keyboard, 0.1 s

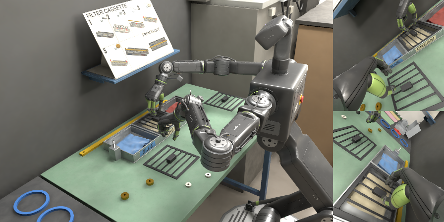R -88 813 1494, -2 100 1, -61 0 -80, 30, tips 14 24 124, 23 69 125, 6 70 125, -10 40 58, -22 40 53. L -24 776 1203, -7 100 4, 81 8 -59, 34, tips 15 -22 125, 24 -71 125, 7 -72 126, -10 -40 66, -22 -39 60. Base. Camera 915, -2 48 88, 100 5 0

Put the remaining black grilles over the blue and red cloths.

R> z2 little 1 -1 2
